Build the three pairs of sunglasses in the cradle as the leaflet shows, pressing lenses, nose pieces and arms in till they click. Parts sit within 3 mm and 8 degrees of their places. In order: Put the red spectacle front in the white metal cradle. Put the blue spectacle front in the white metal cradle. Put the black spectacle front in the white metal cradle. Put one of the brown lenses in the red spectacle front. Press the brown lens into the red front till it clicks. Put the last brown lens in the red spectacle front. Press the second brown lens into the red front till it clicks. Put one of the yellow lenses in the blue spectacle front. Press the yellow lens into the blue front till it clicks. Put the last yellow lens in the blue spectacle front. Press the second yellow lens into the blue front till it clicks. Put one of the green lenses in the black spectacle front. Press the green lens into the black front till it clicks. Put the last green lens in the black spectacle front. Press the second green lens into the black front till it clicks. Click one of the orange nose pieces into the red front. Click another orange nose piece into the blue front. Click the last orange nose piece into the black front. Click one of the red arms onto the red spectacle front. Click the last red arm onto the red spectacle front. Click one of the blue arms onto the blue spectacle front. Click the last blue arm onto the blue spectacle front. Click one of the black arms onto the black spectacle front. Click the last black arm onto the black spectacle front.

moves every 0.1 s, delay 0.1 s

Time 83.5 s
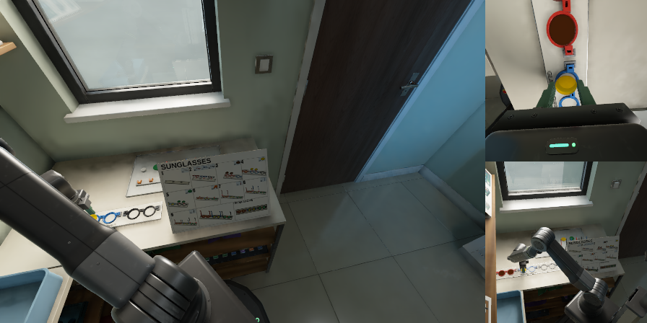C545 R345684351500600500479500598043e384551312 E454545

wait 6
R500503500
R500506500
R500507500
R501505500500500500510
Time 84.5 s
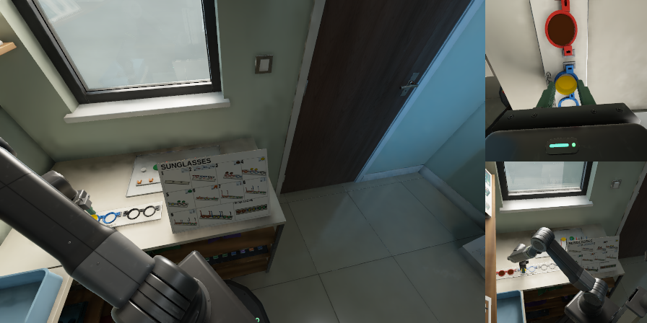C545 R345686352500600500479500598043e384552312 E454545

R501503500500500500505
hold
hold
hold
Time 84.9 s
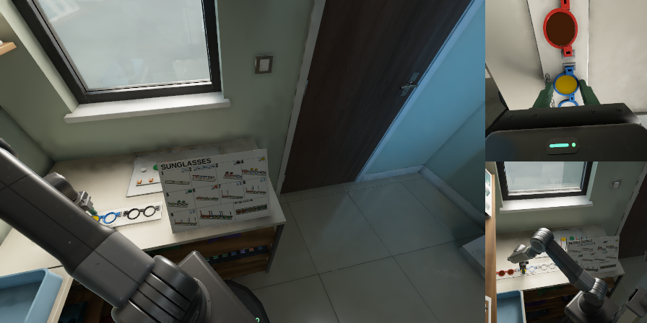C545 R345687352500600500479500598052e383553313 E454545

hold
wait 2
R501496500
R502494500500500500469
hold
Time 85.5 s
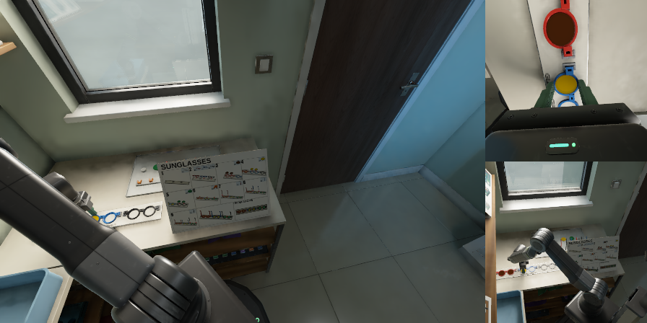C545 R345687352500600500479500598048e383553313 E454545

hold
hold
hold
hold
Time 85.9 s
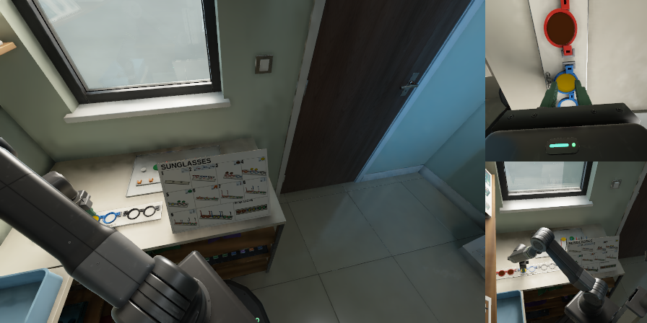C545 R345686352500600500479500598016e383552313 E454545

hold
R501502499
R501505499
R500504500
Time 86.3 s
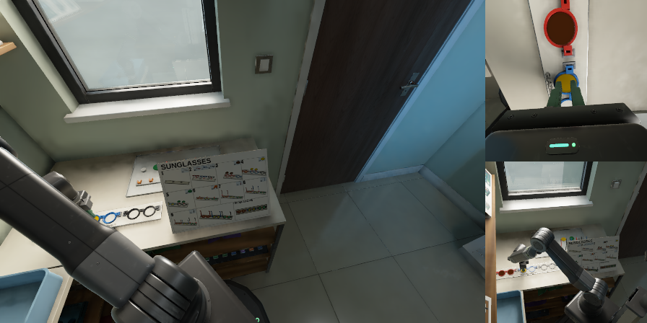C545 R345687352500600500479500598017e383553313 E454545

R500501500
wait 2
R501504500
R501507500
R501509500
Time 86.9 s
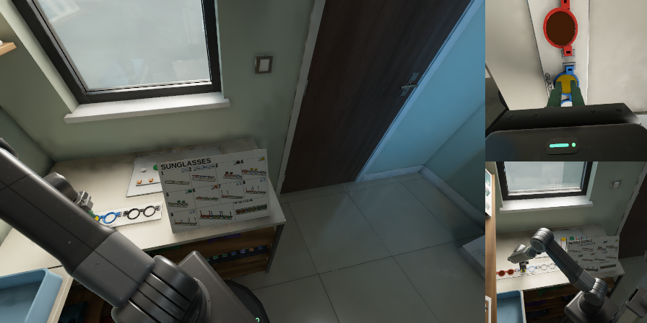C545 R345687352500600500479500598017e382554313 E454545

R501512500
hold
R501511500500500500500
hold
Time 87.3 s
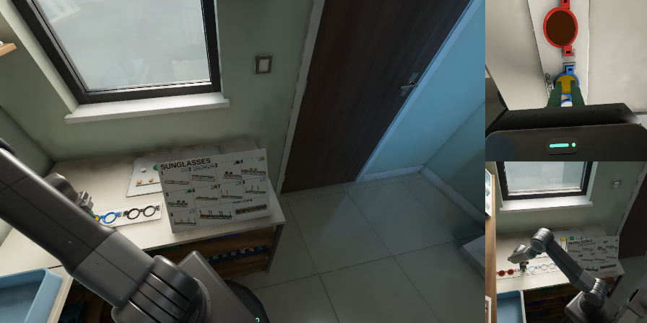C545 R344688352500600500479500598016e382554314 E454545

hold
R501498500
R501484501
R504466506
R511457512500500500505
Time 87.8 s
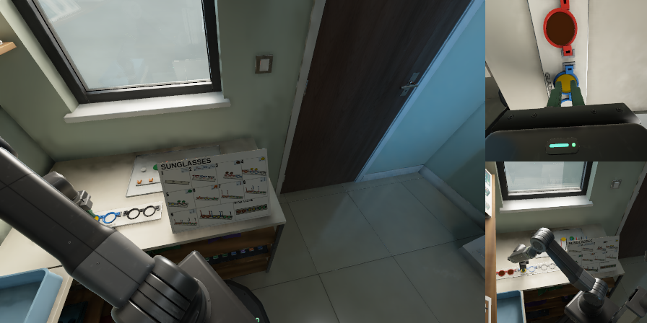C545 R345685352500600500479500598017e384552312 E454545

R520467526500501500500
R528483540500501500509
R533494550500501500500
R536497552500501500505
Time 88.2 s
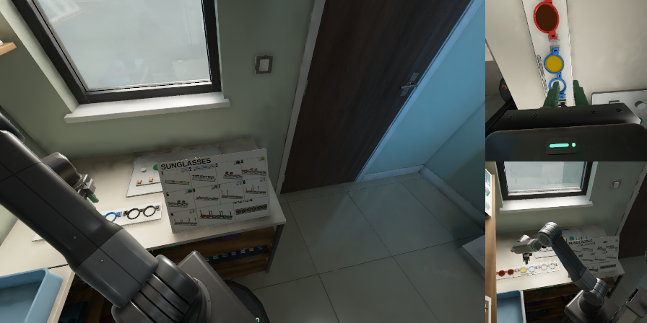C545 R352672363500600500480500598026e393544317 E454545

R539499552500502500500
R540499551501502500505
R542499550501502500500
R543498548501502500504
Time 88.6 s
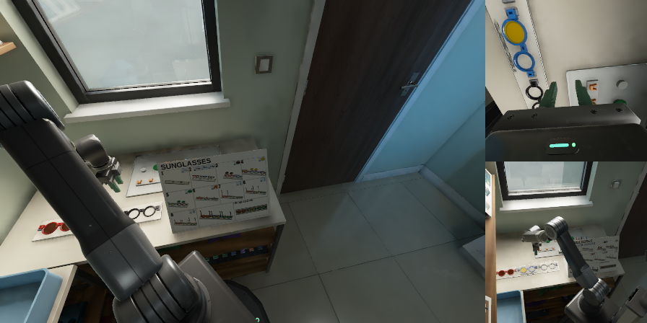C545 R371671388500600500483500599036e404547333 E454545

R545499546500502500500
R546499545500502500505
R548499544
R549499542501502499504
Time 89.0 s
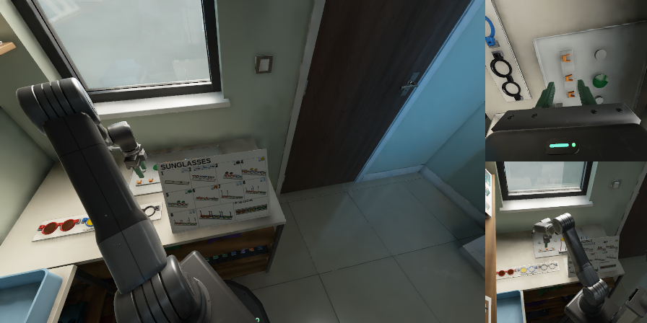C545 R388671406499600499486501599045e413550342 E454545

R550498540
R550499538501501500505
R549502536500502500500
R545505532
